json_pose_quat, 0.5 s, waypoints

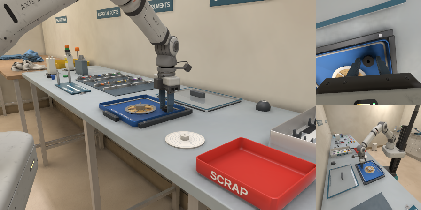R 576 429 20, -1 1 -100, 21 -98 -1, 44. Camera 294 -400 294, 28 92 -29, 96 -29 -1
{"arm": {"position": [0.576, 0.429, 0.020], "rotation": [0.004, -0.994, -0.105, 0.005], "gripper": 0.044}}

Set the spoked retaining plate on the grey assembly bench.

{"arm": {"position": [0.576, 0.429, 0.042], "rotation": [0.005, -0.994, -0.106, -0.016], "gripper": 0.050}}
